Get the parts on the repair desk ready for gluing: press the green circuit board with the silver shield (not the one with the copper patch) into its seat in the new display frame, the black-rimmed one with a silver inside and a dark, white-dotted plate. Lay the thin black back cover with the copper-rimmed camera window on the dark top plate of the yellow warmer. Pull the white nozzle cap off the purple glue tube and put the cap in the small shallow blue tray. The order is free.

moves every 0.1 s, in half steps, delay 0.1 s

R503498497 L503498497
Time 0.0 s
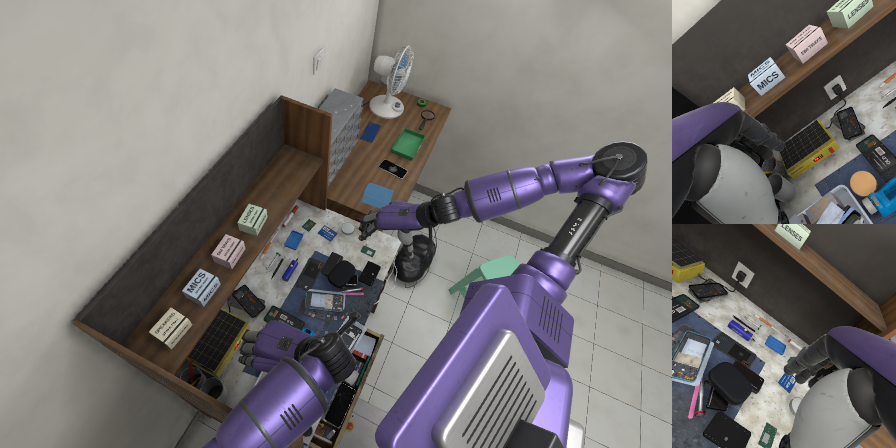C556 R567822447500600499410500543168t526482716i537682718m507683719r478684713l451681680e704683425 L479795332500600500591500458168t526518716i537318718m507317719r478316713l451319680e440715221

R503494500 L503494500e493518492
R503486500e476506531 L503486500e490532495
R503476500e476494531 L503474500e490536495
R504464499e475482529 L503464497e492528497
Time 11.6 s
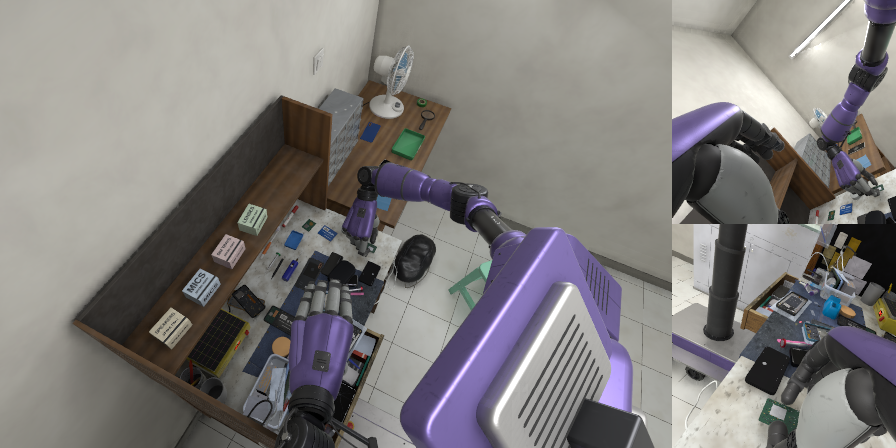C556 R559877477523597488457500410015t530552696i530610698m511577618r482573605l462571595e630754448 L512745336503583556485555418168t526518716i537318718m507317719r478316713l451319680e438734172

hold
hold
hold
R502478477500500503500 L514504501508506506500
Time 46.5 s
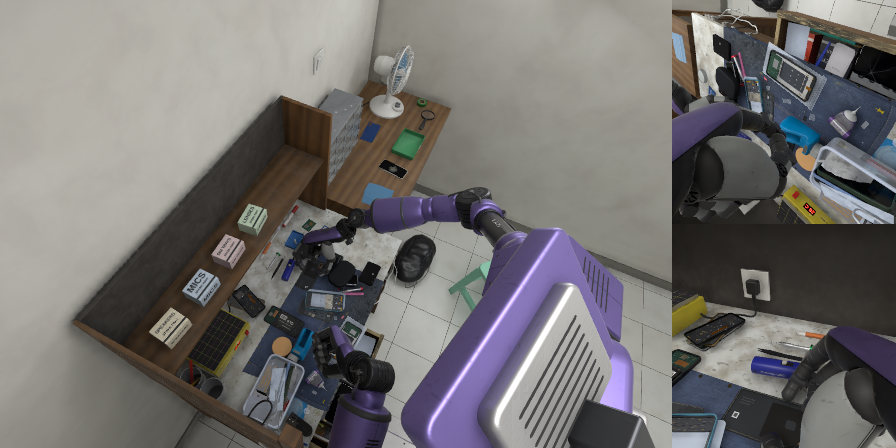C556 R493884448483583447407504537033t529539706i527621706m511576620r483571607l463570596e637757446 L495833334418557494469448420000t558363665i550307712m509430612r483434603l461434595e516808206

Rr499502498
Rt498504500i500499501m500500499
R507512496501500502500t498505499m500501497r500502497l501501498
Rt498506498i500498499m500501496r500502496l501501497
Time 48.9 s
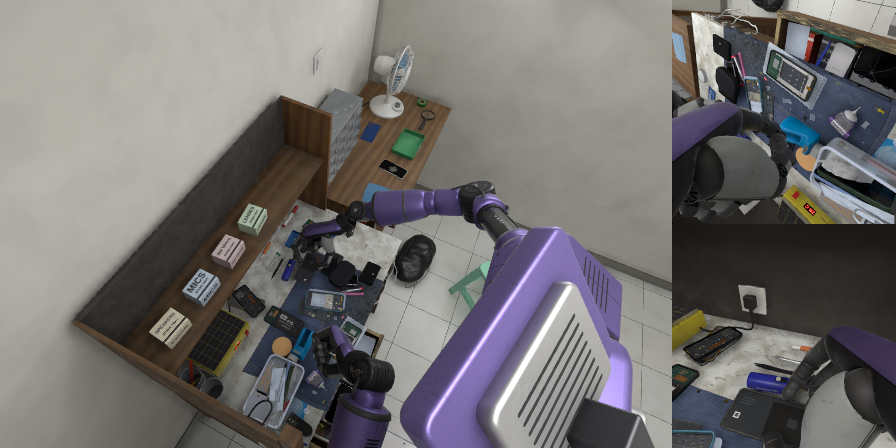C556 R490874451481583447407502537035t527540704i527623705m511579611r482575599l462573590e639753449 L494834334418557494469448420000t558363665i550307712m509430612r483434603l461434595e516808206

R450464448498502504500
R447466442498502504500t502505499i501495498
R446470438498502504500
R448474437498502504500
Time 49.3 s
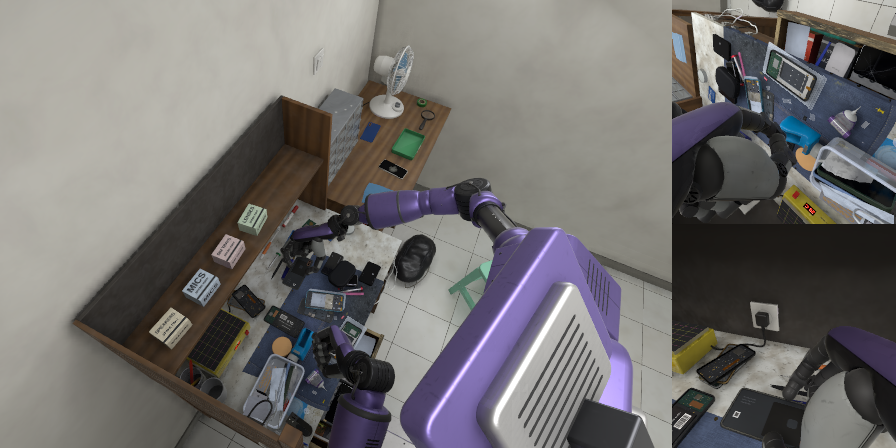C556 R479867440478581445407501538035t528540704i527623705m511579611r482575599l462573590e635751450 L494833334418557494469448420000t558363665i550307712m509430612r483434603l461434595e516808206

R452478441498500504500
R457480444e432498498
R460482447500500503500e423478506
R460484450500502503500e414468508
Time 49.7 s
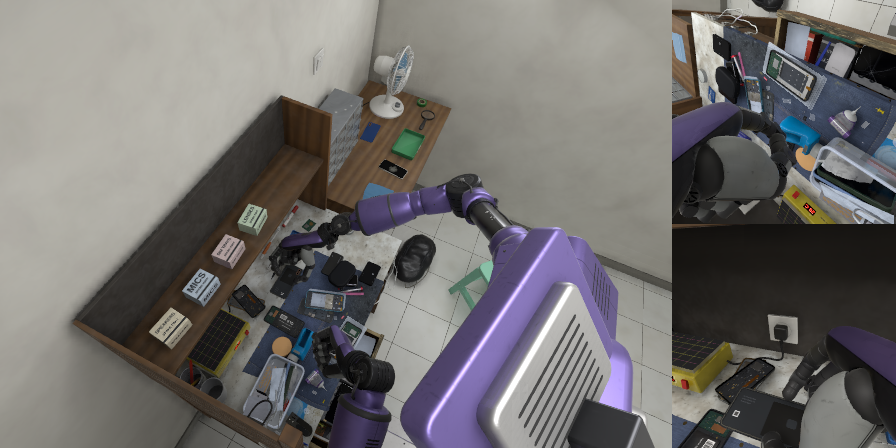C556 R469863428476579444408499538035t529540704i527623705m511579611r482575599l462573590e627748451 L494833334418557494469448420000t558363665i550307712m509430612r483434603l461434595e516808206

R461484452e413470504
R459484446500500500500e406470499
R455484441e397470494
R451484437502500499500
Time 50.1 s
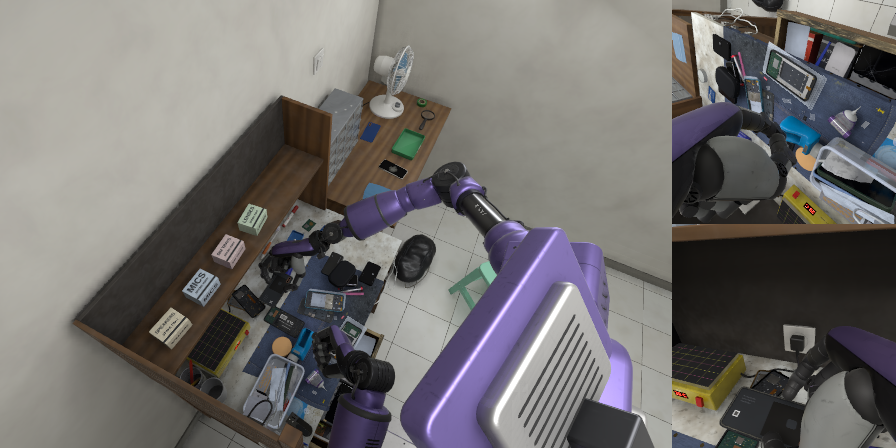C556 R459861417474578443408498540035t529540704i527623705m511579611r482575599l462573590e614738454 L495833334418557494470448420000t558363665i550307712m509430612r483434603l461434595e516808206

R448484434
R448486431
R448488431503500497500
R447488432e388476465
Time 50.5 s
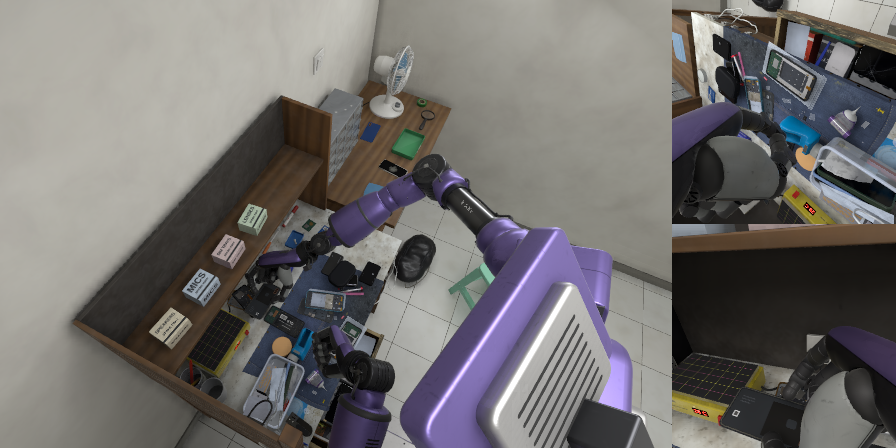C556 R448858403474578443409498541035t529540704i527623705m511579611r482575599l462573590e596729454 L494833334418557494470448420000t558363665i550307712m509430612r483434603l461434595e516808206

R445488431505500496500e394482460
R447490430
R446492428505500496500
R444494429506500498500e395492443
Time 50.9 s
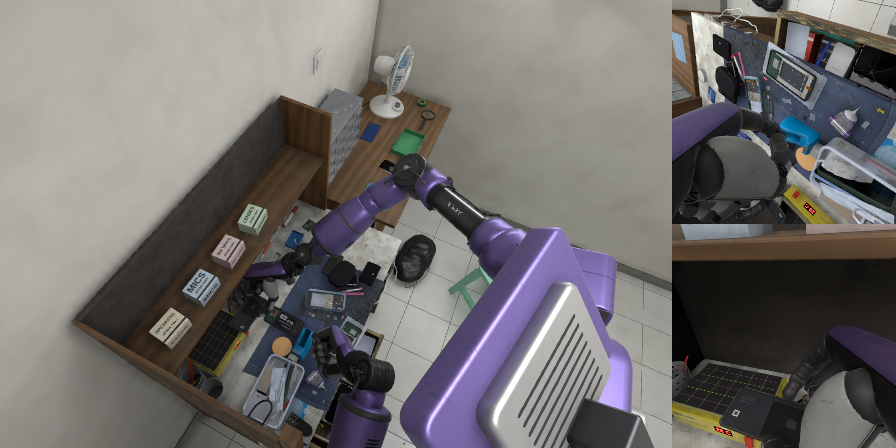C556 R436857389474579444409500541035t529540704i527623705m511579611r482575599l462573590e579724448 L494833334418557494470448420000t558363665i550307712m509430612r483434603l461434595e516808206

R443494431506500498500e404502441
R445498431506500495500e408506437
R445500431507500496500e410508433
R445500439506502498500e413506430
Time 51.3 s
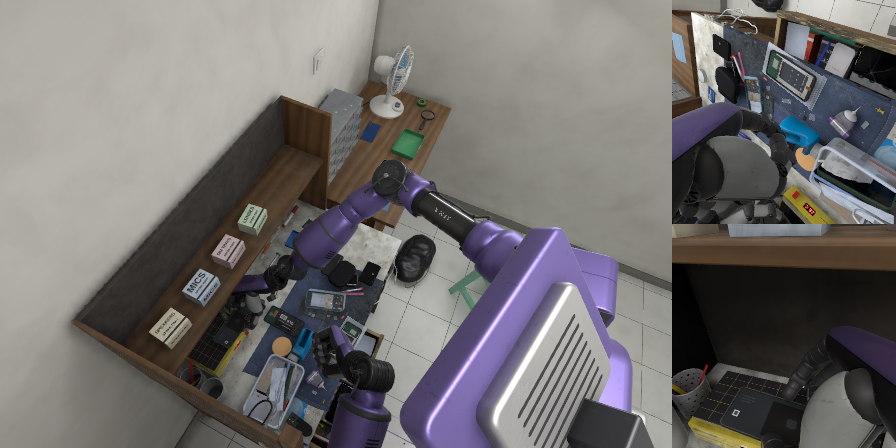C556 R423857375477581446409502541035t529540704i527623705m511579611r482575599l462573590e563722440 L494833334418557494469448420000t558363665i550307712m509430612r483434603l461434595e516808206

R451506447506502498500e417506429
R464506462e438512440
Re460512460
R502498499
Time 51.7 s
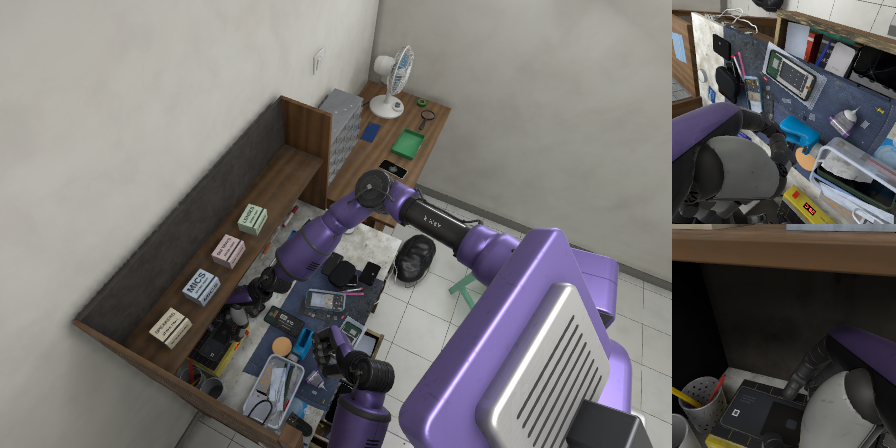C556 R413859365479582447409503541035t529540704i527623705m511579611r482575599l462573590e550721429 L494833334418557494469448420000t558363665i550307712m509430612r483434603l461434595e516808206

hold
R504498499501500502500
R498508501
R492522507
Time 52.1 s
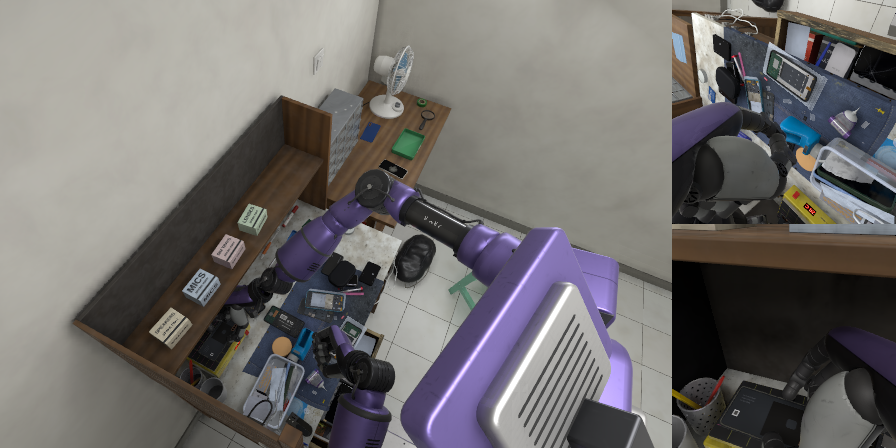C556 R413858366478583449409501542035t529540704i527623705m511579611r482575599l462573590e549721429 L495833334418557494469448420000t558363665i550307712m509430612r483434603l461434595e516808206

R491528511
R494524511501502502500
R498516507
R503514503
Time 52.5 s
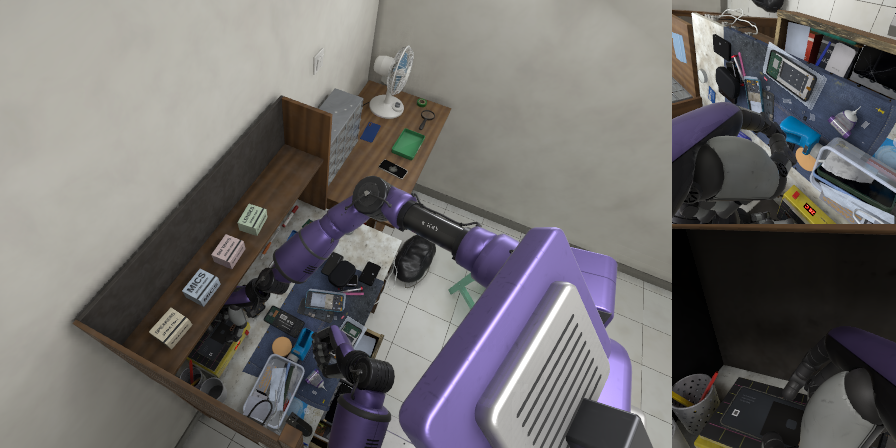C556 R411864368479583449409502541035t529540704i527623705m511579611r482575599l462573590e548726426 L494834334418557495469448420000t558363665i550307712m509430612r483434603l461434595e516808206

R504510499
hold
hold
hold
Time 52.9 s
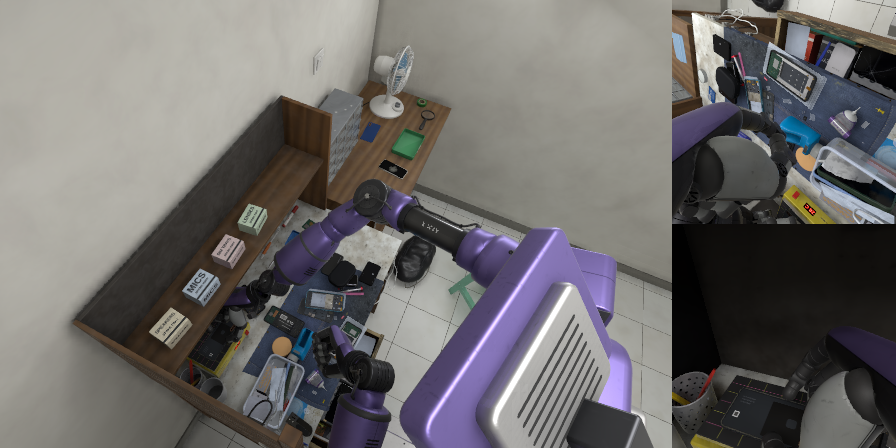C556 R411866368477583449409501542035t529540704i527623705m511579611r482575599l462573590e549728426 L494833334418557495469448420000t558363665i550307712m509430612r483434603l461434595e516808206

R504500499
hold
hold
R504502499
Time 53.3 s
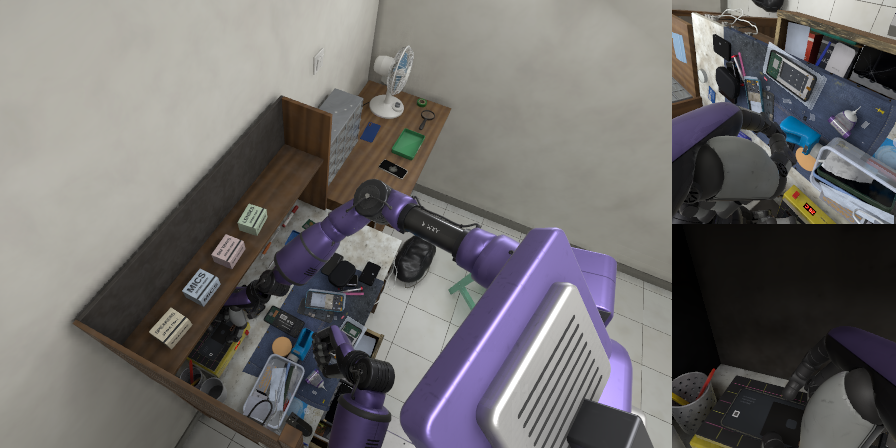C556 R411866368477583449409501542035t529540704i527623705m511579611r482575599l462573590e549729426 L494833334418557494469448420000t558363665i550307712m509430612r483434603l461434595e516808206

hold
hold
R504500499t500503499i500498499
R504498499t500499500i500499500l500500501
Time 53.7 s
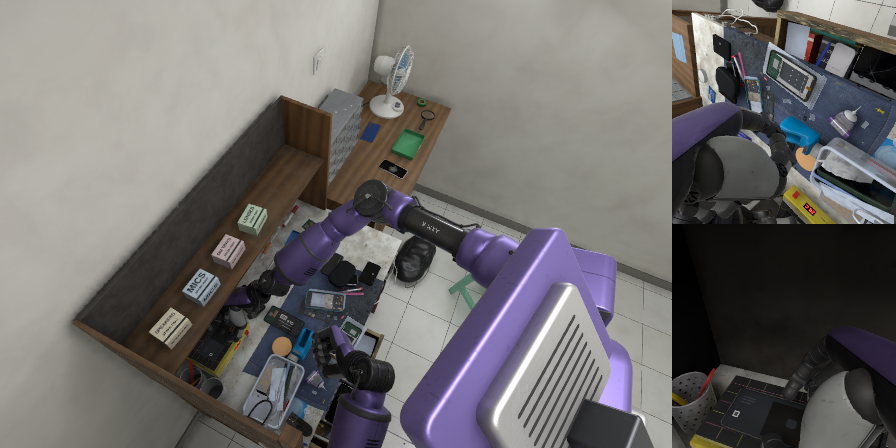C556 R411866368477583449409501542035t529540704i527623705m511579611r482575599l462573590e549729426 L494833334418557494469448420000t558363665i550307712m509430612r483434603l461434595e516808206

R504494499t498498503i499501503l500500501
R507488499t498498506i500502506l501500500
R516476494t500497507i500504507m500499502r500499502l501499501
R528466492t500497504i500503504m500498509r500500505l500500504
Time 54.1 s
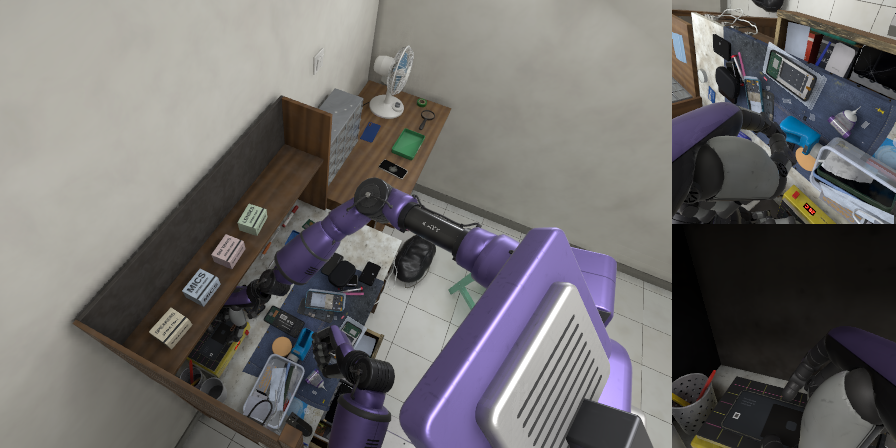C556 R411864368477583449409501542038t527537708i527625709m511579611r482575599l461573590e549728427 L494834334418557494469448420000t558363665i550307712m509430612r483434603l461434595e516808206

R542464493t499499501m500497513r500497510l501497508
R559468494t498498500m500498513r500498506l500499506
R577474500t499501499m500500509r500499504l502496506
R592478508m500501506r500500504l502498505e541484536
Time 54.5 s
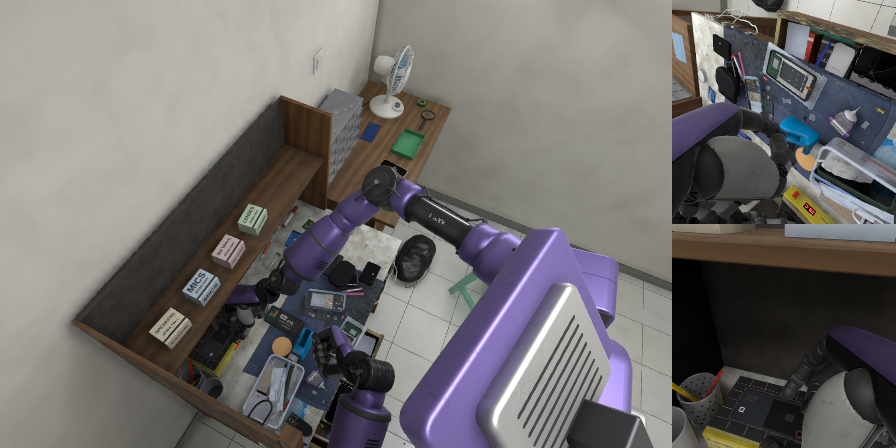C556 R421856367476584451410499543040t527535711i527627712m511575625r483572608l461571598e555722434 L494833334418557494469448420000t558363665i550307712m509430612r483434603l461434595e516808206

R598482521t500502500l502498505e550484539
R594482532r500500504e551484538
R590486543r500499503l500500502
R583488547
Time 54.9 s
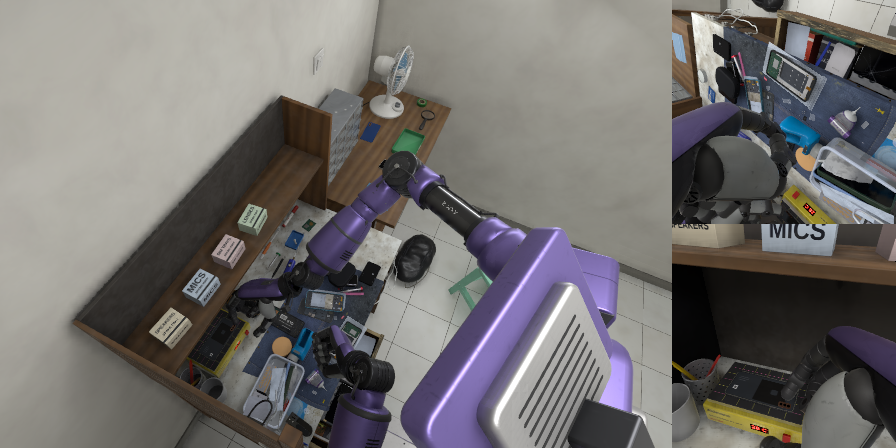C556 R440851373475584452410498544039t527537711i527627712m511576629r483572612l463568603e570718445 L495834334418557494469448420000t558363665i550307712m509430612r483434603l461434595e516808206

R571490545r500499502
R556492534r500499502
R533496517
hold
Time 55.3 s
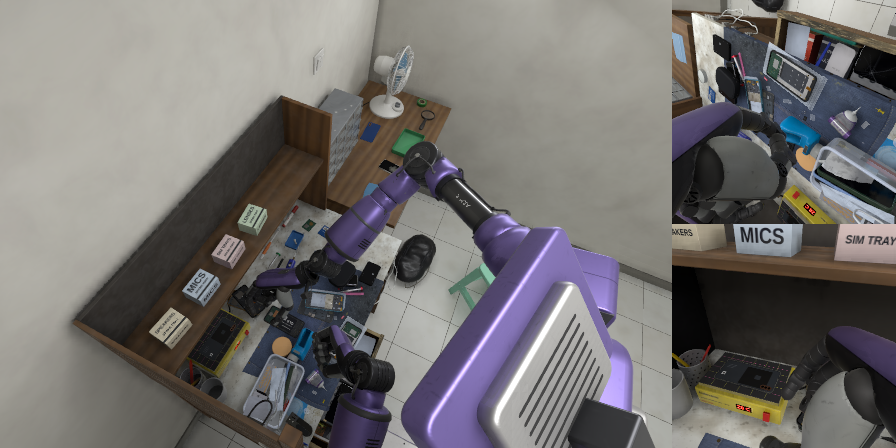C556 R453848381476583450410499543039t527537711i527627712m511576630r483571615l462568604e586716453 L495833334418557494469448420000t558363665i550307712m509430612r483434603l461434595e516808206

hold
R500500497
hold
hold
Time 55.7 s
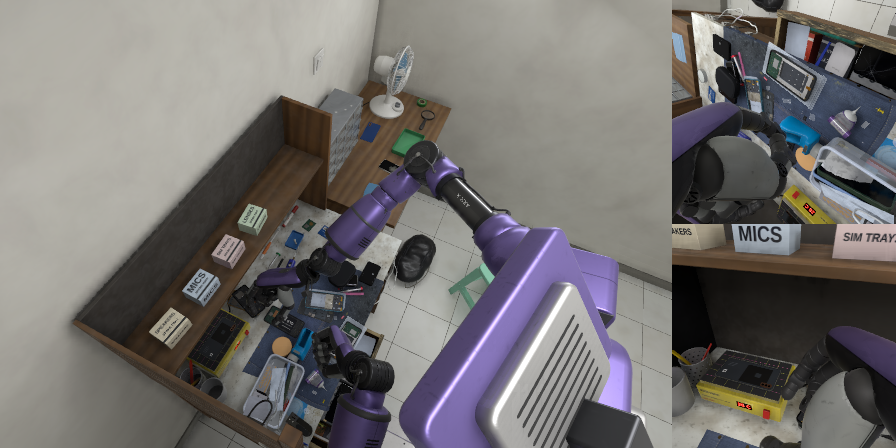C556 R453849381477583449409501542039t527537711i527627712m511576630r483570616l463568604e587715454 L494834334418557494469448420000t558363665i550307712m509430612r483434603l461434595e516808206

R504498499
hold
hold
hold
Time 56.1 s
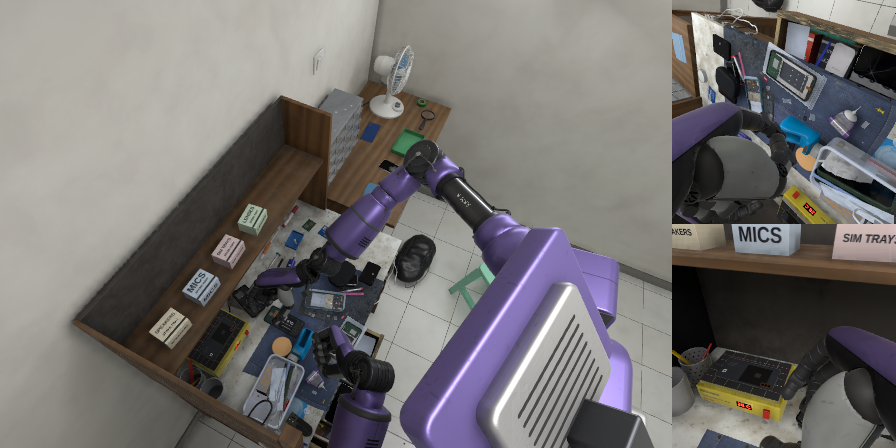C556 R453848381477583449409501542039t527537711i527627712m511576630r483570616l463568604e587715454 L494833334418557494469448420000t558363665i550307712m509430612r483434603l461434595e516808206

hold
hold
hold
hold
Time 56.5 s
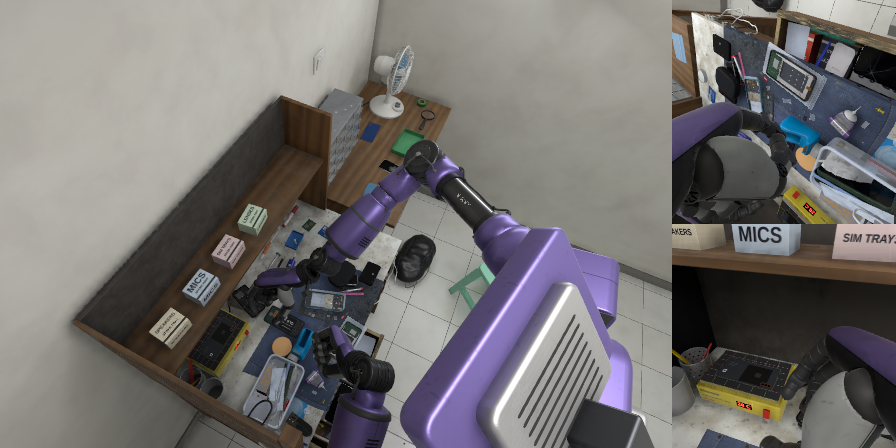C556 R453848381477583449409501542039t527537711i527627712m511576630r483570616l463568604e587715454 L494833334418557494469448420000t558363665i550307712m509430612r483434603l461434595e516808206

hold
hold
hold
hold
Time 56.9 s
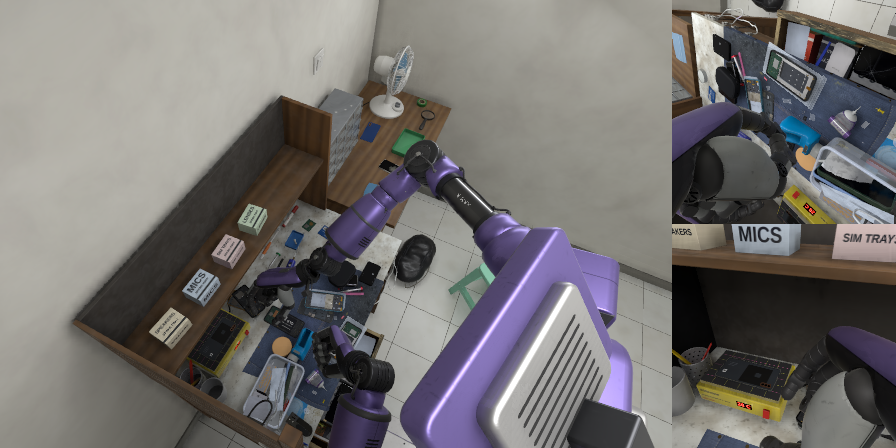C556 R453848381477583449409501542039t527537711i527627712m511576630r483570616l463568604e587715454 L494833334418557494469448420000t558363665i550307712m509430612r483434603l461434595e516808206

hold
hold
hold
hold
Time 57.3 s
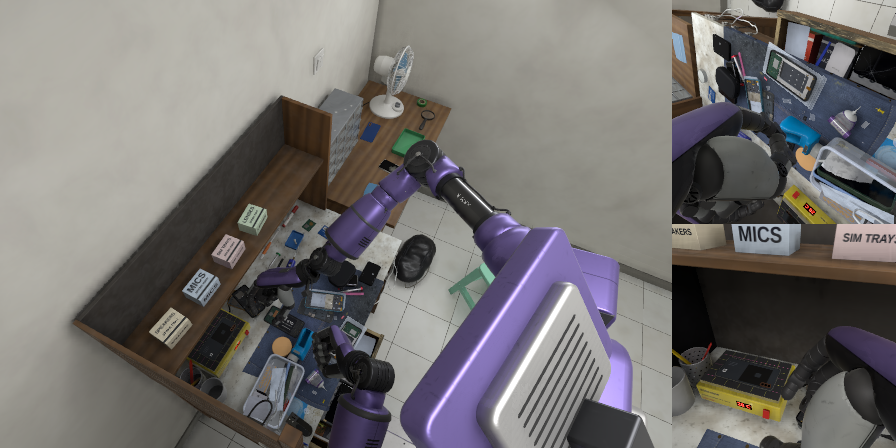C556 R453848381477583449409501542039t527537711i527627712m511576630r483570616l463568604e587715454 L494833334418557494469448420000t558363665i550307712m509430612r483434603l461434595e516808206

done
